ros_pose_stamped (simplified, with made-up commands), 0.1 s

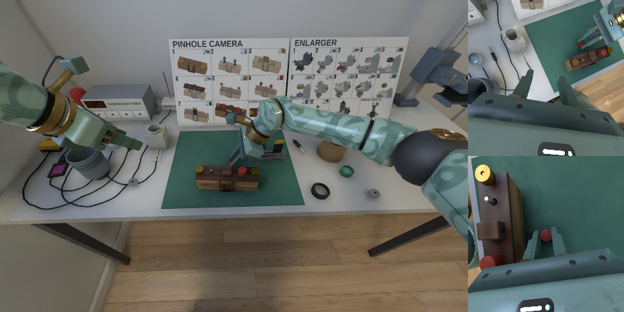R 575 18 19, -5 50 -86, 99 11 0, 22. L 487 249 193, 46 -28 -84, -53 -85 0, 49. Base. Head 2 49. Camera 205 3 472, 65 2 -76, 4 -100 0
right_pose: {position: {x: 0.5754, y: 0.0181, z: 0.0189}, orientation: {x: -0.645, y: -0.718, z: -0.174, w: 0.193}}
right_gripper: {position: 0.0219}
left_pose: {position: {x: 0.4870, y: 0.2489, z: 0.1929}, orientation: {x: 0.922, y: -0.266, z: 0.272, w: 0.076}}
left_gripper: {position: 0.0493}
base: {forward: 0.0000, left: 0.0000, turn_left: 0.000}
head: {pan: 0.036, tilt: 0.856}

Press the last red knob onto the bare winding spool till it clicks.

right_pose: {position: {x: 0.5754, y: 0.0181, z: 0.0191}, orientation: {x: -0.645, y: -0.718, z: -0.175, w: 0.193}}
right_gripper: {position: 0.0004}
base: {forward: 0.0000, left: -0.0001, turn_left: 0.000}
